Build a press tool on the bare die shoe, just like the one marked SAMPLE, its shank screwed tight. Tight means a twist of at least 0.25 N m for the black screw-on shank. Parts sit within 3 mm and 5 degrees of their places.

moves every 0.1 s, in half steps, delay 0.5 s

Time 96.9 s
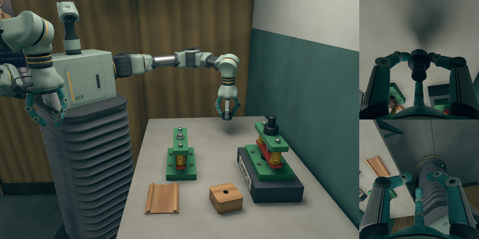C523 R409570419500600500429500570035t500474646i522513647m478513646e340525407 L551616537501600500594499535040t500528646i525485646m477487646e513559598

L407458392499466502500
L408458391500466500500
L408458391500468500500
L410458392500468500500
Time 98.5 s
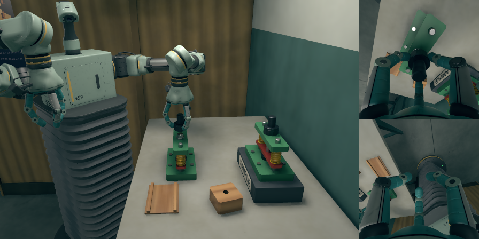C523 R409570418501600500429501570035t500474646i522513647m478513646e340524407 L497598471500600501549499587040t500528646i525485646m477487646e513554538

hold
hold
L501498506
hold
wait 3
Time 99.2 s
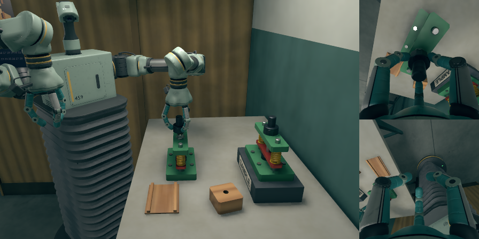C523 R409570418501600500429501570035t500474646i522513647m478513646e340525407 L497599471500600501549499587040t500528646i525485646m477487646e513555537

L499496502498500499500
L500500503494500498500
L500504503
L500506503494500498500
L500508503
L500508503
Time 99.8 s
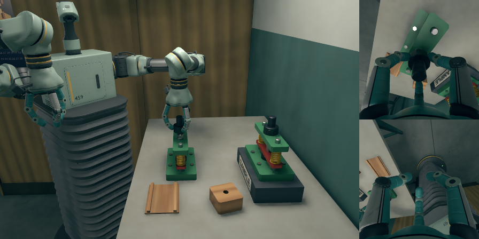C523 R409570418501600500429501570035t500474646i522513647m478513646e340525407 L497600471500600501549499587040t500528646i525485646m477487646e513556538

L499510502
L498510503
L498510503i467521479
L498508503
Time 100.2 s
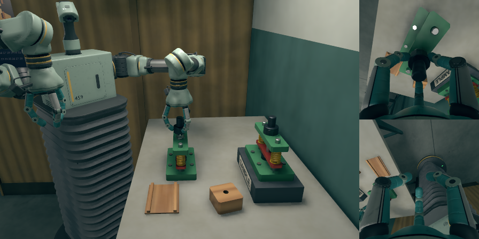C523 R409570418501600500429501570035t500474646i522513647m478513646e340525407 L497601471501600498549501587040t500528646i525485646m477487646e513557539

L499506502
L499506502
L499504502
L499502504
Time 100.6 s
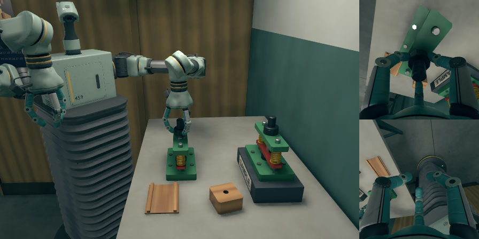C523 R409570418501600500429501570035t500474646i522513647m478513646e340525407 L497603471501600497549502587040t500528646i525485646m477487646e514559539

hold
hold
L499498504500512500500
L499500504500538500500
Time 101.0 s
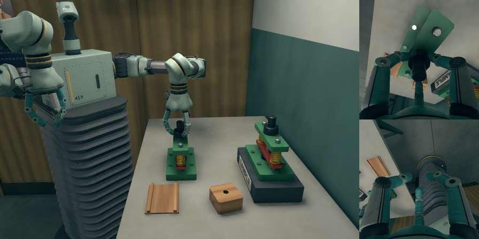C523 R409570418501600500429501570035t500474646i522513647m478513646e340525407 L497605471501600497549502587040t500528646i525485646m478487646e514560539

L499500504500566500500
L499500504498590499500
L499498504498604499500
L499498504498612499500
L499500504500614500500
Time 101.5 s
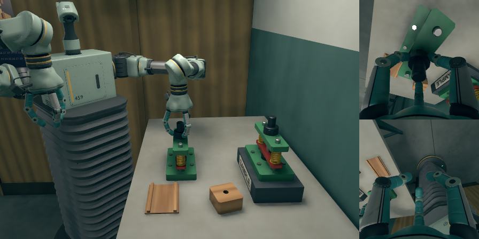C523 R409570418501600500429501570035t500474646i522513647m478513646e340525407 L497605471501600498550502587040t500528645i525485646m477486646e514560539

L499500504500616500500
L502500504500616500500
L502500504499616502500
L502500504499614502500
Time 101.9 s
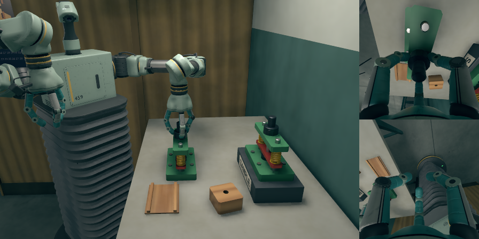C523 R409570418501600500429501570035t500474646i522513647m478513646e340525407 L497605471500600498582501557040t500528645i524485646m477487646e514557540

L502500504499614502500t500474488i468521479m533520477
L502498504500614500500
L502500504500616500500
L502500504500616500500
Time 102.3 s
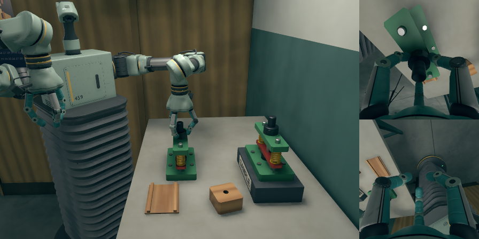C523 R409570418501600500429501570035t500474646i522513647m478513646e340525407 L497605471499600498600501496040t500528645i524485646m477487646e514553540

L502500504499616502500
L502500504499614502500
L502500501499614502500
L502500501500614500500
